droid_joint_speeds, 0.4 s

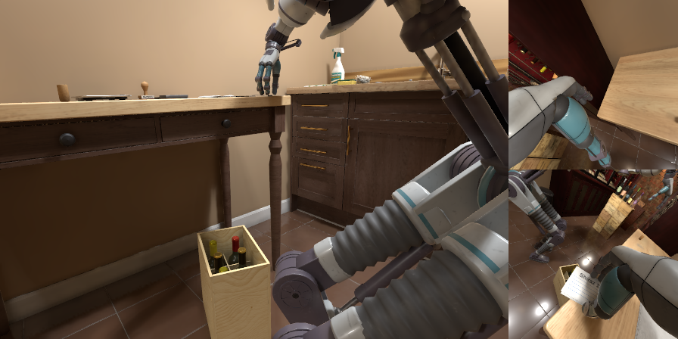R joints 64 134 -80 99 -12 71 50, 215 -748 885, 0 0 -100, 42 91 0, 61, tips 22 18 153, 30 99 155, 6 101 154. L joints 137 22 -74 95 66 -97 69, 788 -61 1116, 0 0 -100, -100 0 0, 119, tips 22 14 152, 30 -130 154, 6 -130 154. Torso joints 288. Camera 181 429 863, 9 -96 -26, -100 -9 -3

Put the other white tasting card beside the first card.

[-0.01, 0.04, 0.03, -0.01, 0.01, 0.04, 0.01, 0.25, 0.000, -0.016, 0.000, 0.000, 0.015, 0.001, 0.000, 0.016, 0.000, 0.00, 0.00, 0.00, 0.00, 0.00, 0.00, 0.00, 0.00, 0.000, 0.000, 0.000, 0.000, 0.000, 0.000, 0.000, 0.000, 0.000, 0.000]
